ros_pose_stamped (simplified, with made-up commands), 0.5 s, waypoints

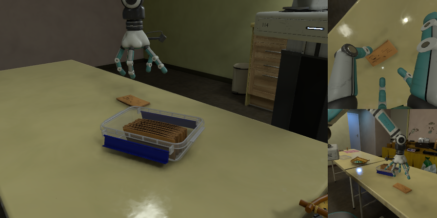R 567 -264 128, 0 0 -100, 96 28 0, 85, tips 0 -51 146, 113 -37 129, 29 41 146, -30 41 146, -113 -36 129. Camera 876 628 357, -39 -84 -38, -90 43 -3
pose: {position: {x: 0.5666, y: -0.2643, z: 0.1280}, orientation: {x: 0.602, y: 0.798, z: 0.000, w: 0.003}}
gripper: {position: 0.0854}
thumb: {thumb_x: 0.0000, thumb_y: -0.0507, thumb_z: 0.1463}
index: {index_x: 0.1132, index_y: -0.0367, index_z: 0.1287}
middle: {middle_x: 0.0293, middle_y: 0.0409, middle_z: 0.1462}
ring: {ring_x: -0.0300, ring_y: 0.0414, ring_z: 0.1464}
little: {little_x: -0.1128, little_y: -0.0364, little_z: 0.1291}

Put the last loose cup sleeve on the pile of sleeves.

pose: {position: {x: 0.5533, y: -0.2574, z: 0.1294}, orientation: {x: 0.602, y: 0.798, z: 0.000, w: 0.000}}
gripper: {position: 0.0857}
thumb: {thumb_x: 0.0000, thumb_y: -0.0508, thumb_z: 0.1463}
index: {index_x: 0.1131, index_y: -0.0367, index_z: 0.1288}
middle: {middle_x: 0.0295, middle_y: 0.0413, middle_z: 0.1460}
ring: {ring_x: -0.0302, ring_y: 0.0414, ring_z: 0.1463}
little: {little_x: -0.1123, little_y: -0.0361, little_z: 0.1294}
